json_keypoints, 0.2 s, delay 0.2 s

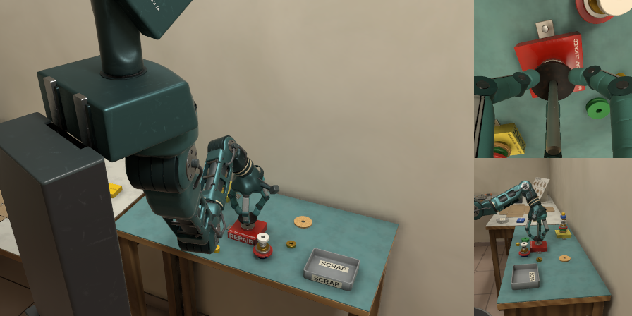R 496 221 73, 0 0 -100, -94 35 0, 40, tips 0 -26 151, 25 14 152, -26 15 152. Base. Camera -330 -638 949, 59 64 -50, 73 -68 -2
{"arm": {"points": [496.2, 220.9, 192.6, 524.0, 210.5, 72.5, 468.2, 231.1, 72.6], "thumb": [0.0, -25.9, 151.3], "index": [24.9, 14.4, 151.7], "middle": [-25.5, 14.7, 151.7]}, "base": [0.0, 0.0, 0.000]}

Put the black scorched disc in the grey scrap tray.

{"arm": {"points": [497.0, 220.8, 248.0, 516.8, 212.3, 127.9, 475.2, 229.5, 128.2], "thumb": [0.0, -13.8, 146.5], "index": [6.0, 3.4, 142.7], "middle": [-6.5, 3.7, 142.6]}}
